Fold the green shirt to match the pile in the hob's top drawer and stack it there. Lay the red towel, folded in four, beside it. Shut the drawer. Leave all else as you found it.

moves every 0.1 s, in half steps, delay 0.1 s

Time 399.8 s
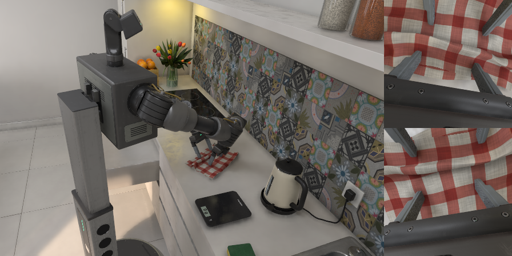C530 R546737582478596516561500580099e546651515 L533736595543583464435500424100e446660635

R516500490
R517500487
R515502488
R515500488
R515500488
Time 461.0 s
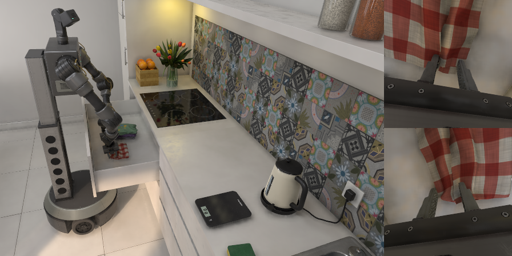C530 R366825699499595530592489536042e388712639 L353826734515599497408513464036e340712784

R495502498499500503500 L497502499
R495502498
hold
hold
R497502499
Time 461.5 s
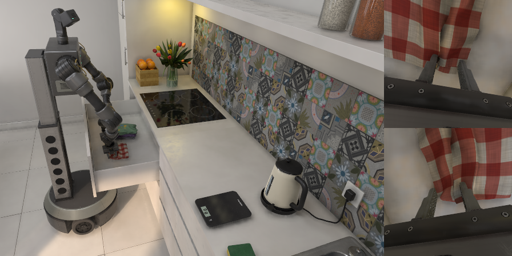C530 R365825699498596529593491536045e388712639 L353826734514599496408512464040e340712784

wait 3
R497502499498500501505
L498500501500500500505
R496502500
R495502498 L498502501500500500503
hold
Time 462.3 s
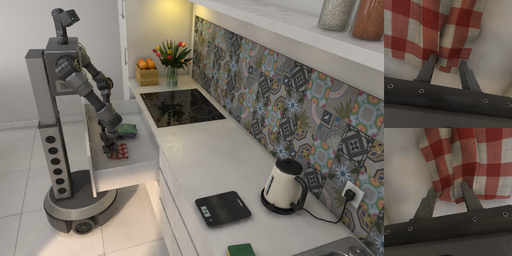C530 R365825699498596528593491537049e388712640 L353826734514599496408512464045e340712784

R497500497499500503500 L497502499499500503497
R497494499 L500500500498500507500
R500486500500500504500 L500498500496500512500
R500480500498500505500 L502496499493500515500
R503478501498500505497 L502494499492500518500
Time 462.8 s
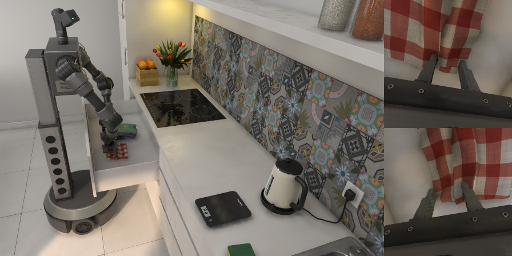C530 R364824699496596528593493537049e388712639 L353825733508599494407506464042e340712784

R501480502498500505500 L503494501494500517500
R503480501 L503494501494500517491
R511486502500500504500 L505496502495500515500
R521492505500500504500 L509496501497500510481
R529496504497500503500 L510498503498500507500
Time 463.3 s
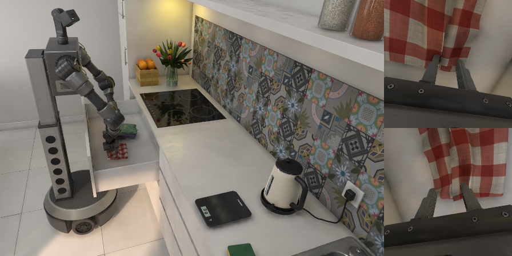C530 R366819699492596527593497537046e392709638 L353824734495599489407491464026e343710784

R527496505497500503496 L510500503496500508491
R529496504 L512500504495500510500
R527496505499500503500 L512500504495500510497
R524498506 L510500503496500508500
R517502505501500502500 L505500502
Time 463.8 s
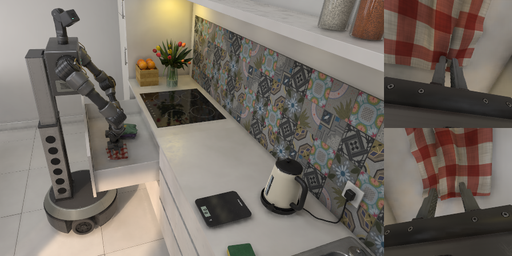C530 R373818700490596525593500537042e394707639 L356824735488598486408483464011e346709782

R511504502 L504500500
R511502502500500500497 L505500502501500502496
R514502503e504494511 L504502500
R514504503
hold
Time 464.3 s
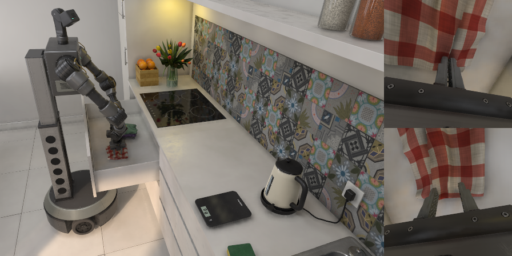C530 R376819701490596525593500537039e395706641 L357824735486598485409482464004e347709780

L501500502
hold
hold
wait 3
R500506500
R500512500
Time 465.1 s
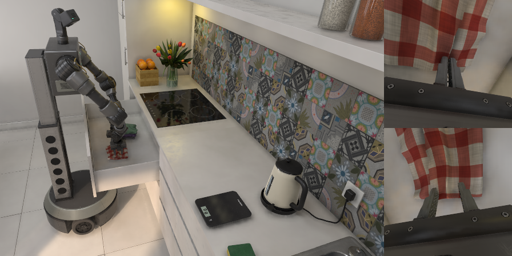C530 R377819701490596525593500537039e395706642 L357824735486598485409482464004e347709780

R500516500
R500516500502500499500
R500516500
R500514500
R500510500
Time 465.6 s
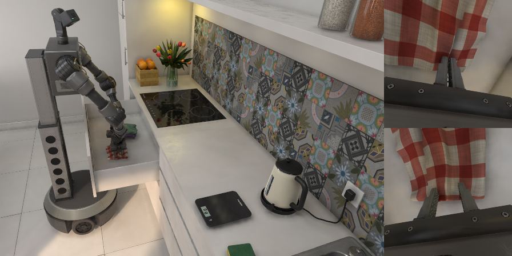C530 R377823701490596526593500537039e393708643 L357824735486598485409482464004e347709780

hold
hold
R499500498500500500493
hold
hold
